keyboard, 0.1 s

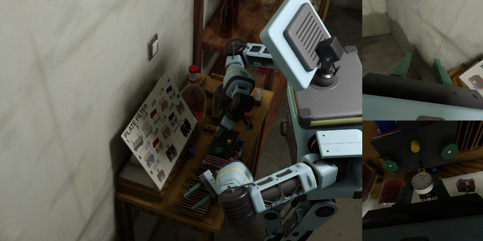R 163 1372 1316, -38 91 15, -37 0 -93, 42. L 36 1354 936, -82 38 -43, -47 0 88, 50. Base. Camera 1544, 0 71 71, 100 0 0

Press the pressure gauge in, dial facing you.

R> x10
